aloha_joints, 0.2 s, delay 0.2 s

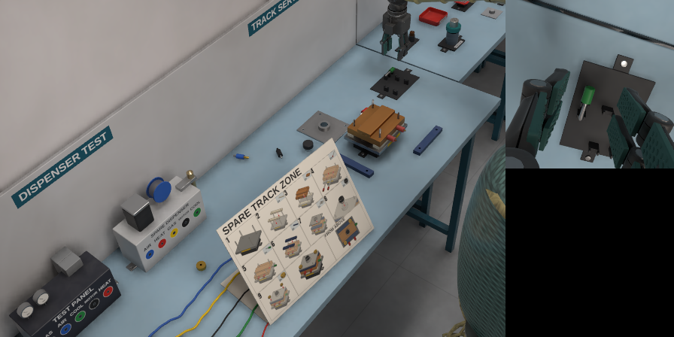R joints 113 43 44 65 -61 -71 -89, 909 -495 97, 0 0 -100, -98 -18 0, 50. Torso joints 644. Base. Camera -333 953 1440, 60 -38 -70, -62 -78 -11
[1.968, 0.743, 0.775, 1.142, -1.068, -1.247, -1.555, 0.45, 0.644, 0.000, 0.000, 0.000]

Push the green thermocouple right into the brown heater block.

[1.952, 0.742, 0.768, 1.143, -1.067, -1.225, -1.556, 0.20, 0.644, 0.000, 0.000, 0.000]
